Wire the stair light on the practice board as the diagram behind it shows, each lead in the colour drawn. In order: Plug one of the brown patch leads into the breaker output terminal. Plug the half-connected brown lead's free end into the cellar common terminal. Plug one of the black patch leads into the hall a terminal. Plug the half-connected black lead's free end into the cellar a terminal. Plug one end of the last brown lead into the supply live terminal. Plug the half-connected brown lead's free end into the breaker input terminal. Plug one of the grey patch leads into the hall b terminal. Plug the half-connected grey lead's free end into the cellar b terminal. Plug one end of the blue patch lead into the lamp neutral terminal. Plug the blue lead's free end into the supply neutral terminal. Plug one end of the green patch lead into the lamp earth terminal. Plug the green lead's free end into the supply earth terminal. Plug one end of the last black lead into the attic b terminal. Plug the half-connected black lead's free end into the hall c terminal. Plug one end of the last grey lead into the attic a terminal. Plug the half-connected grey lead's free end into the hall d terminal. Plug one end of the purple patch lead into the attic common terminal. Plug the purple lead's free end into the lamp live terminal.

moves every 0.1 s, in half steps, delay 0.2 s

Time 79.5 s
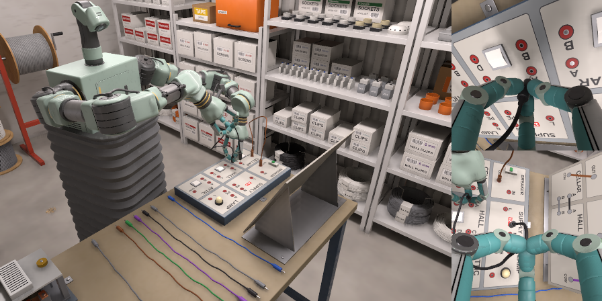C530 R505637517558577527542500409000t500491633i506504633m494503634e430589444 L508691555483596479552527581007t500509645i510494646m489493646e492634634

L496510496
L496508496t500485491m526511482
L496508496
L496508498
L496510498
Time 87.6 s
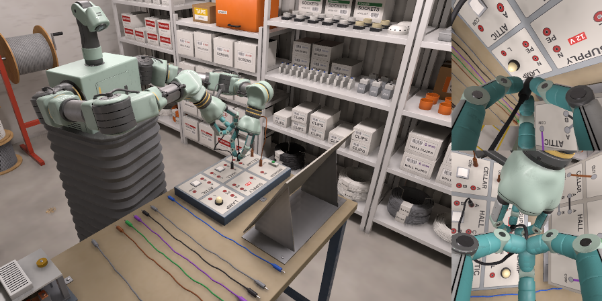C530 R505636517558577527542500409000t500491633i506504633m494503634e430589444 L513667522468590470567544560011t500512647i512493648m487493648e502625603

Lt500482489i475514482
Li476513482
Lm524513483
hold
hold
Rt500504496i494497495m507496494
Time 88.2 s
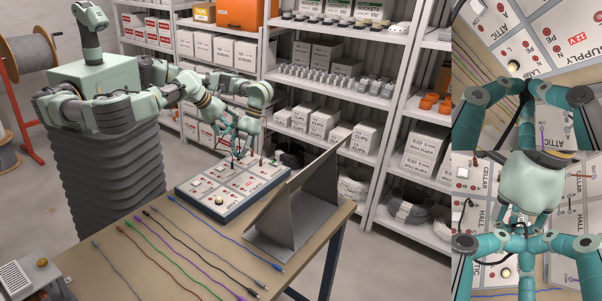C530 R505636517558577527542500409000t500491633i506504633m494503634e430589444 L513667522468590470567544560007t500510646i510495646m489494646e502625603

Rt500494498i504502498m496502497
Rt500483501i516509500m484509499
Rt500480501i520511501m481512500
hold
Rt500494499i508505500
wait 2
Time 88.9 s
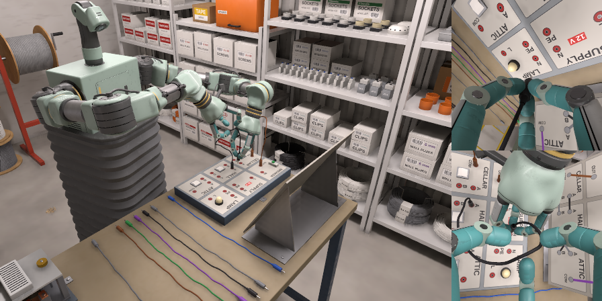C530 R505636517558577527542500409038t500472634i523513633m478513633e430589444 L513667522468590470567544560007t500510646i510495646m489494646e502625603

R494494498m499500500 L496496502502498500500
R490490496 L496496504502496500500
R477476489 L497496518502486500500
R461458480 L498498538504470500500
R442450467 L499498564508450500500i476512483
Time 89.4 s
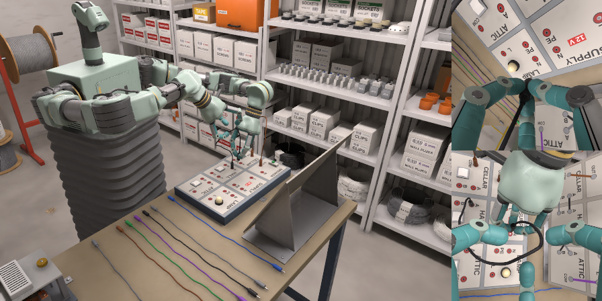C530 R505636517558577527542500409044t500470633i526515633m474515633e429588444 L513667523468590470566544561007t500510646i510495646m489494646e502625604

R426456452 L500496586512432499500
R415470436 L501496600514420501500
R410486422 L501496602514414501500
R410496416 L501498600514414501500
R410502412 L501504596514416501500
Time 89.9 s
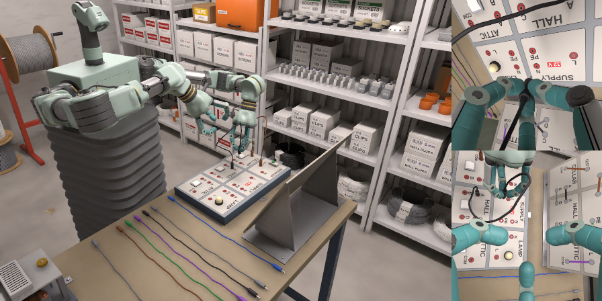C530 R493628509558577527542500409044t500470633i526515633m474515633e418583435 L514667537481592466537539585007t500510646i510495646m489494646e499628621

R410502414 L500518588514416501500
R408502414 L500538576514418501500
R408500416 L499558560514426501500
R408500416 L500572542510440502500
R410502416 L499576524508458502500
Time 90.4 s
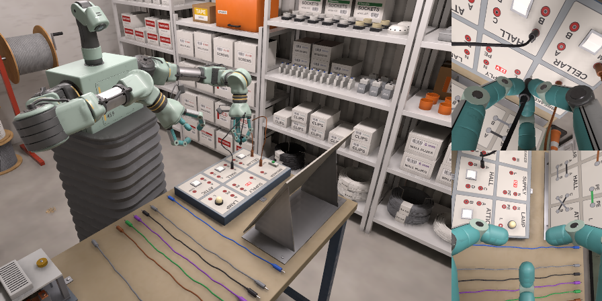C530 R472628489558577527542500409044t500470633i526515633m474515633e394586419 L515670559503596471475529592007t500510646i510494646m489494646e490629641

R410502416 L498574510504478500500
R412502418 L498562504
R416502422 L498544502
R429500435 L498524502i476514482
R448500455 L498510500
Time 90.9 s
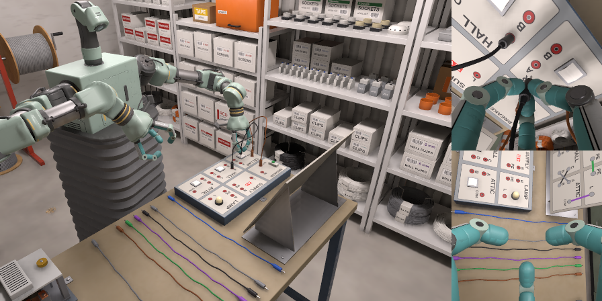C530 R452629470558577527542500409044t500470633i526515633m474515633e363593411 L516687565510597478448524582007t500510646i510494646m489494646e486636644

R471498473
hold
R498498498500500500500
hold
hold
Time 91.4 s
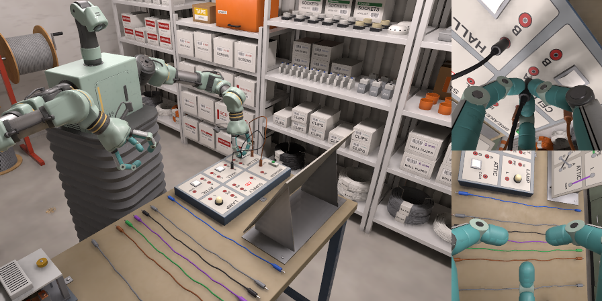C530 R441629460558577527542500409044t500470633i526515633m474515633e346597412 L516690565510597478448524582007t500510646i510495646m489494646e485638643

L496496502
hold
hold
R498498504 L498498504
hold
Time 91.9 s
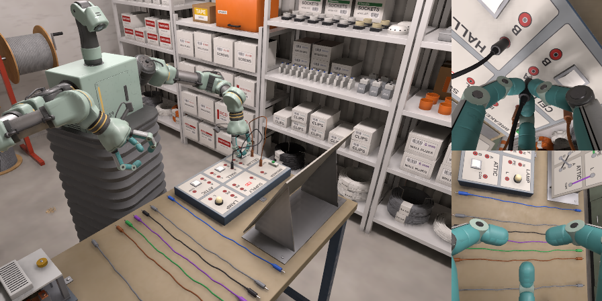C530 R442629460558577527542500409044t500470633i526515633m474515633e346597412 L516690565510597478448524582007t500510646i510495646m489494646e485638644

hold
hold
hold
L498500500
L500504500
L500508500
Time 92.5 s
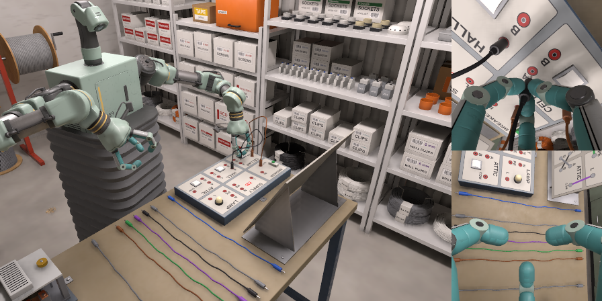C530 R442629461558577527542500409044t500470633i526515633m474515633e346597412 L516690565510597478448524582007t500510646i510495646m489494646e485638644

L500510500
L498510500
L498510500
L498512500
L500512500
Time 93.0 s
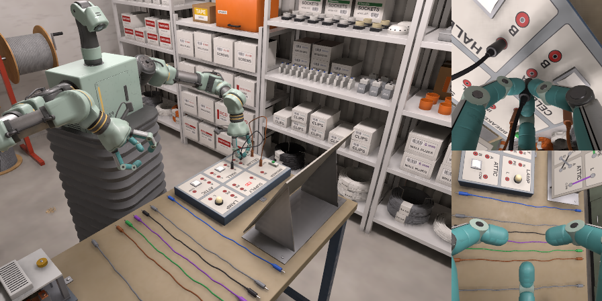C530 R442629460558577527542500409044t500470633i526515633m474515633e346597412 L516693565510597478448524582007t500510646i510495646m489494646e485639644

L500512500
L498510500
L498512502
L498514502
L498518502
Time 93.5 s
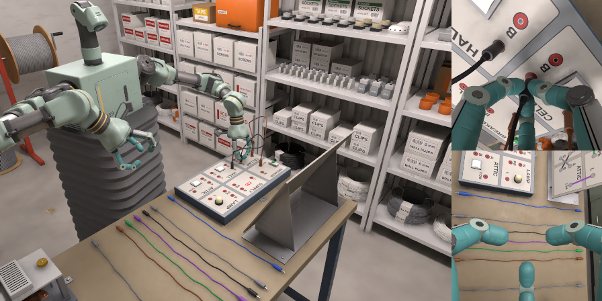C530 R441629461558577527542500409044t500470633i526515633m474515633e346597412 L516695565510597478449524582007t500510645i510495646m489494646e484640643

L496518502
L496520504
L496522504
L496524504
L496522504
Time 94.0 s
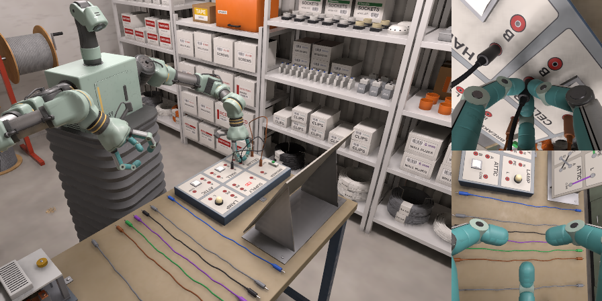C530 R441629460558577527542500409044t500470633i526515633m474515633e347597412 L516698565511597478449524582007t500510645i510494646m489493646e484641643

L496524504
hold
hold
L496522504
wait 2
Rt500502499i499499499m501499499 L496516504t500492496i487508493m513508493
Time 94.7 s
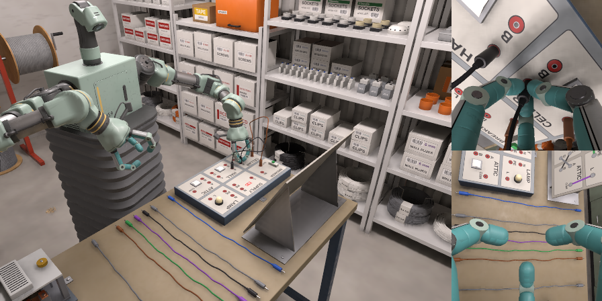C530 R441629460558577527542500409044t500470633i526515633m474515633e347597412 L516698565511597477449525582006t500509644i510494646m489493645e483642644

Rt500504499i496498498m504497498 L496510504t500501500i499500500m501500500
Rt500501500i499500500m501499500 L496498506t500502500i501500500m499500500
Rt500502499i497498499m503498499 L496480506t500503500i502499499m498500499
Rt500501501i499499501m501500501 L494454510t500504500i502499499m498499499
Rt500501500i499499500m502499500 L491434512t500508501i506497500m495497500
Rt500500501i500500501m500500501 L489414515t500508502i506496500m494497501
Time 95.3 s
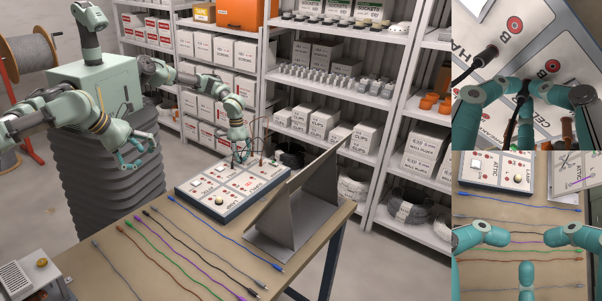C530 R442629460558577527542500409038t500473632i523513632m477513632e347597412 L516697565510597478448524582012t500511644i513492646m487491646e484641644

R498498500t500501499i498499499m502499499 L489398517t500506502i505497501m496499501
R504506494500502504500t500500501i500500501m500500501 L491382516t500504501i502499500
R509516484502506508500 L491372516
R522538463505516516500t500500501 L493366514
R533558442507524524500e540500496 L493366512
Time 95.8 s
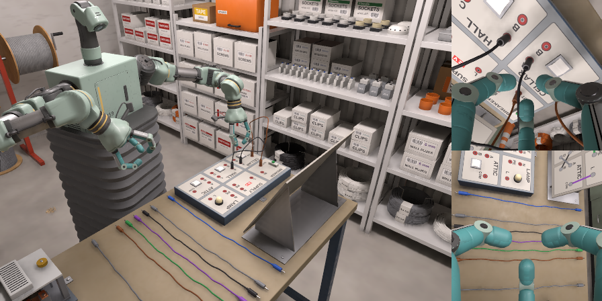C530 R442630460557577527542501409035t500474633i522513632m478513632e347597412 L514676569510597478448524582027t500521646i519489647m481489647e485632647

R544578424510534532500 L494368508
R550586413510538536500 L496376504
R554592409508540538500 L498402502
R554594409506542538500 L498434500
R554594409502544536500 L498466500
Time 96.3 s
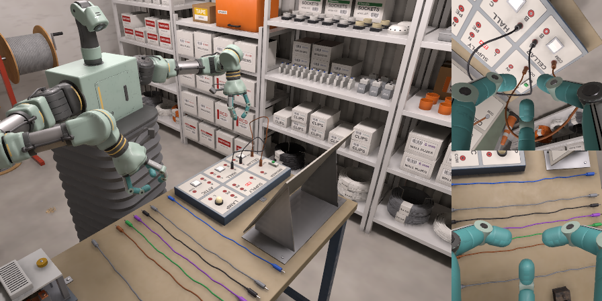C530 R451645445545587521519514403036t500474633i523513633m478513633e356598411 L513647571510597478448524582027t500522646i519489646m481489647e489618647

R554594411500544534500
R552594415500544532500
R548600420498546532500
R541610432496546532500
R533618444491546530500
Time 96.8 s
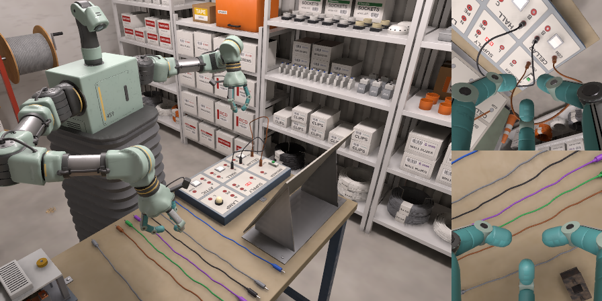C530 R463668424524596512481517403036t500474633i523513633m478513633e376602411 L513641571510597478448524582027t500522646i519489646m481489647e490614645

R526622459491544528500
R522614467489542525500
R515590477491532518500 L496496502
R509560486493522512500
R502528494
